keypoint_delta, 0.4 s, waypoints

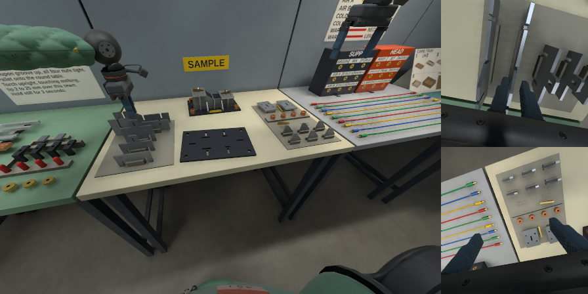R 436 99 575, 0 100 0, -99 0 -16, 110. L -343 281 516, 0 100 0, 22 0 -98, 19. Camera 389, 0 67 74, 100 0 0

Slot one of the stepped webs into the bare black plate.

R500500499500499500500499500 L501508499499500500499500500
